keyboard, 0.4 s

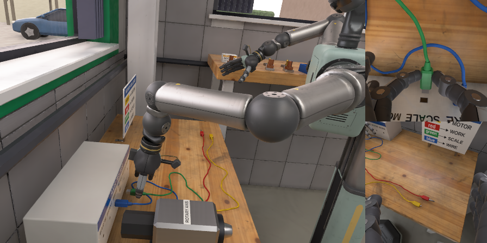R 265 235 1280, -75 58 -31, -45 -11 89, 126, tips 0 -75 145, 23 74 147, 0 74 147, -23 74 147. L -85 493 662, -17 98 4, -2 4 -100, 12, tips 0 16 144, 23 -78 145, 0 -13 145, -23 -78 145. Base. Camera 555, 3 37 93, 100 -9 0

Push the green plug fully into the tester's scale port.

L> a19 r2 e1 l3 x12
